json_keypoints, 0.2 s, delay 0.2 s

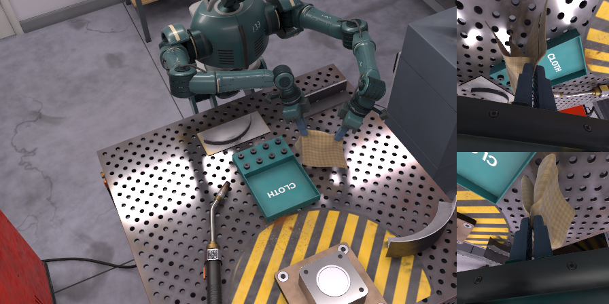R 524 38 1026, 38 18 -91, -76 62 -19, 5. L 594 123 1028, -9 -39 -92, 76 -62 19, 4. Base. Camera 1464 -525 2322, -59 19 -79, 40 92 -8
{"right": {"points": [478.9, 16.3, 1134.6, 533.6, 30.7, 1028.1, 514.8, 46.0, 1023.3]}, "left": {"points": [604.6, 170.3, 1137.7, 603.2, 115.9, 1030.1, 584.9, 130.7, 1025.5]}, "base": [0.0, 0.0, 0.000]}

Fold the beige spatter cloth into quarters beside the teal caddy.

{"right": {"points": [540.9, -56.7, 1133.8, 602.0, -34.6, 1032.1, 579.0, -24.4, 1024.0]}, "left": {"points": [621.1, 125.2, 1137.3, 646.7, 65.9, 1035.3, 624.3, 75.9, 1027.1]}, "base": [-0.2, -0.1, 0.000]}
